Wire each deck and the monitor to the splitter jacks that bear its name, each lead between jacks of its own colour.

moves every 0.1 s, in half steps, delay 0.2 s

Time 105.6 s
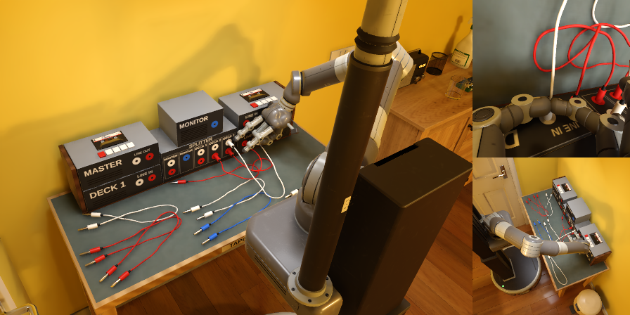C539 R534733559456589491428459444000t500488656i530601673m500507658r470601673e602615494

R495498502i500496502
R496500500r500498501
R496500500
Rr500499501
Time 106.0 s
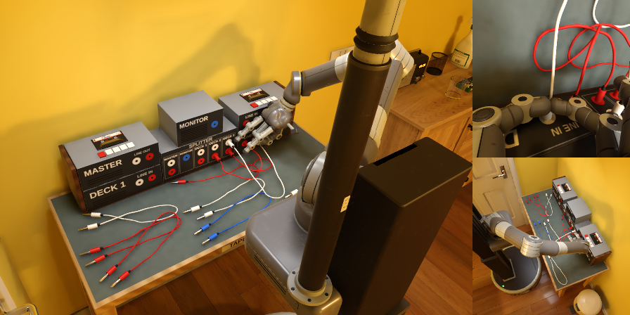C539 R534733559456589492428459444000t500488657i530596676m500507659r470596675e603614494

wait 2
R496500498t500503499i500503499m500495497r500502499
Rt500497500i500514492m500502499r500514492
R500500496t500491501i500517491m500511501r500521488
R502500494t500490501i500520487m500514501r500519488
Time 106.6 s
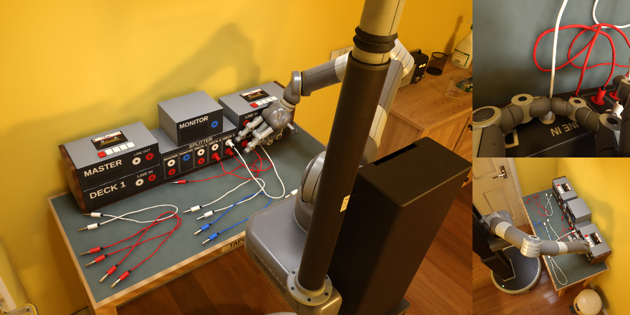C539 R534733559456589492428459443000t500488657i530598675m500507659r470598675e603614494

R508490497t500491501i500518487r500516489
R510476496i500513490m500506501r500512491
R509462484502504496500t500498500i500508493
R501456470501512492500e500442470
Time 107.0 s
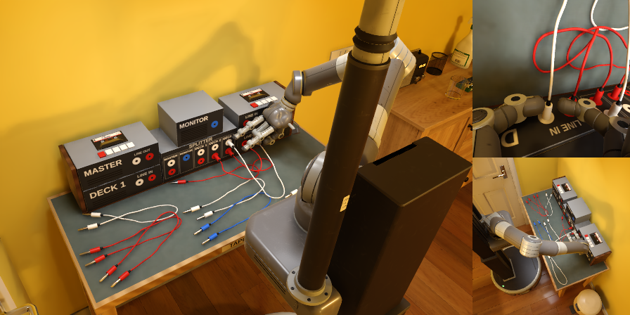C539 R535730558456589492428460443019t500478658i530621660m500520660r470621660e604612492

R483462452502520486500r500501499
R465474434500528478500i500505496
R451484419500534474500i500505496
R447488413498538473500
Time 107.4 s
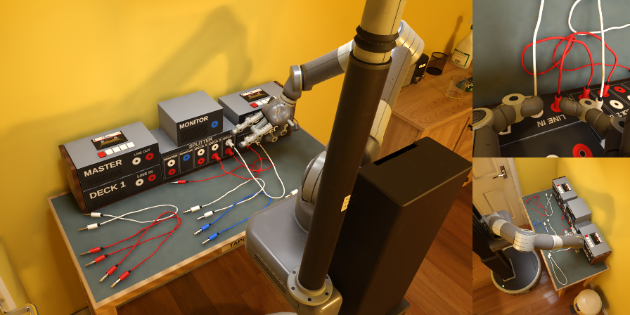C539 R532723548465594499417468455020t500477658i530620661m500520660r470624657e598595485

R448490416495540474500
R451494424494538474500e384446472
R450498428491538475500e408468482
R449498425488540476500e422484490
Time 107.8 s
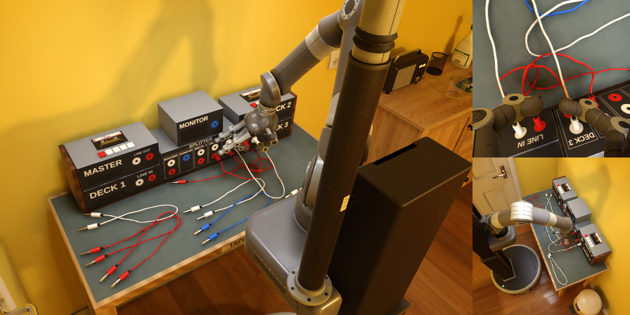C539 R521721530485599504403486482020t500477658i530625657m500520660r470625657e572577478

R444498425486542475500e421492493
R440500424483544473500
R433500427480546475500
R429500430477550478500
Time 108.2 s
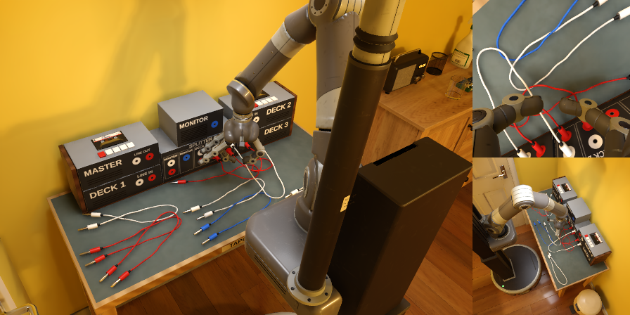C539 R509721513504600496401505515020t500477658i530625657m500520660r470625657e554575476

R428500443478548480500
R428500464478540485500
R436502482483532489500
R452502496488524493500
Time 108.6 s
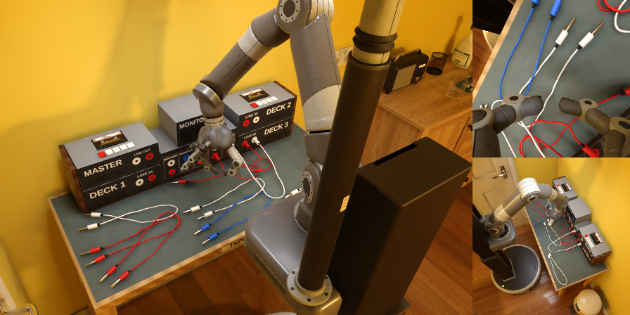C539 R493720500515596477414524546020t500477658i530625657m500520660r470625657e539581480

R470500499491516496500
R487500499
hold
hold
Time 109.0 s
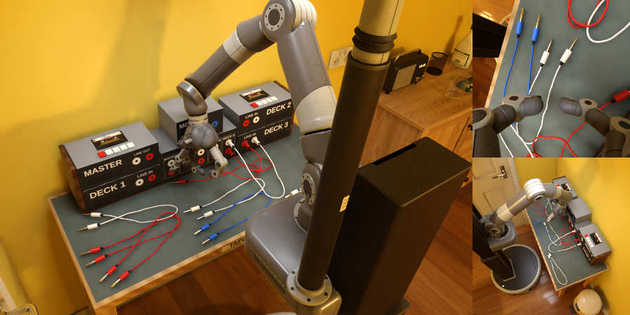C539 R486721499516594468422532554020t500477658i530625657m500520660r470624657e534586483

R501514503499498502500
R503530503499494502500
R504544506502492501500
R505548504502494501500
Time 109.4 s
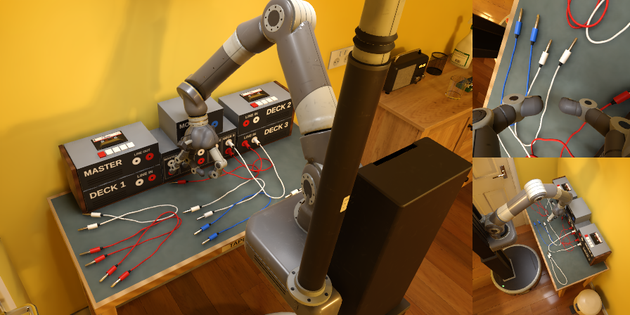C539 R486724499515593468421531553020t500477658i530625657m500520660r470624657e534588485

R504542502500496500500
R502532501e498522516
R500522500
R502514501
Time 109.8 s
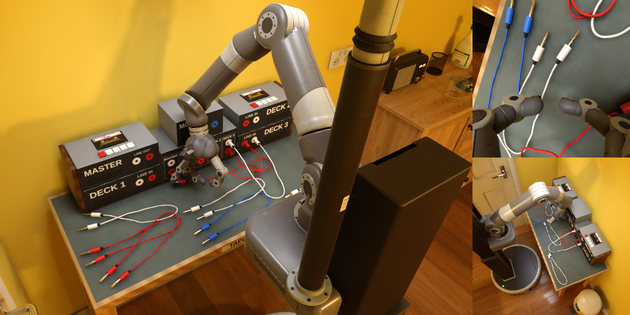C539 R487733500517594469419531550020t500477658i530625657m500520660r470624657e532594489

R502506494
R505502489
R508500481
R511500474
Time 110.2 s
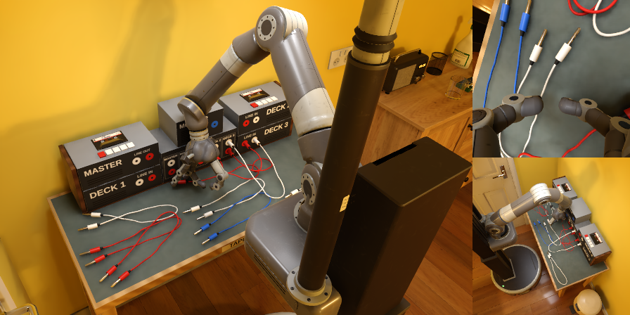C539 R487735499517594469419531550020t500477658i530625657m500520660r470624657e532595489

R514500465
R515500459
R516498455
R516496455
